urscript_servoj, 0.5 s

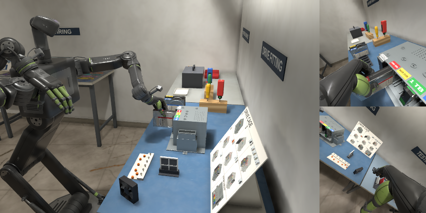R joints 58 102 -15 128 103 -88 34, 310 -367 379, 0 0 -100, 100 0 0, 96, tips 15 -12 123, 21 106 124, 4 106 125, -13 107 122, -28 104 102. L joints 98 24 -116 92 -123 95 -17, 576 198 132, 43 2 -90, -11 -99 -8, 14, tips 15 -32 124, 21 -62 125, 4 -61 125, -12 -59 122, -28 -59 109. Torso joints 420. Base. Camera 828 -1040 676, -21 91 -37, 98 21 -3
servoj([1.0085, 1.7743, -0.2537, 2.2363, 1.7922, -1.5430, 0.6013]) # right
rq_move(0) # right
set_thumb([0.015, -0.012, 0.123]) # right
set_index([0.021, 0.106, 0.124]) # right
set_middle([0.004, 0.106, 0.125]) # right
set_ring([-0.013, 0.107, 0.122]) # right
set_little([-0.028, 0.104, 0.102]) # right
servoj([1.7030, 0.4184, -2.0301, 1.6137, -2.1417, 1.6562, -0.2893]) # left
rq_move(218) # left
set_thumb([0.015, -0.032, 0.124]) # left
set_index([0.021, -0.062, 0.125]) # left
set_middle([0.004, -0.061, 0.125]) # left
set_ring([-0.012, -0.059, 0.122]) # left
set_little([-0.028, -0.059, 0.109]) # left
set_torso([0.420])
set_base([0.000, 0.000, 0.0000])

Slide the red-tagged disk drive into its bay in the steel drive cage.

servoj([1.0072, 1.7732, -0.2532, 2.2357, 1.7909, -1.5433, 0.6012]) # right
servoj([1.6838, 0.3743, -2.0288, 1.4816, -2.1565, 1.6052, -0.3487]) # left
rq_move(254) # left
set_thumb([0.014, -0.061, 0.111]) # left
set_index([0.020, -0.045, 0.119]) # left
set_middle([0.004, -0.053, 0.121]) # left
set_ring([-0.011, -0.053, 0.120]) # left
set_base([0.000, 0.000, -0.0001])
